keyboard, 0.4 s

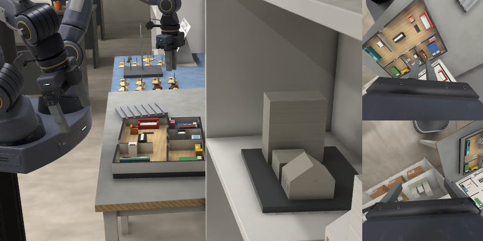R -253 370 1118, 23 96 15, 24 -21 95, 110. L -43 422 1794, 0 100 0, 59 0 81, 16. Base. Camera 709, -1 33 94, 100 2 0

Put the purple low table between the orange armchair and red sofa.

L> d5 r49 w70 q16
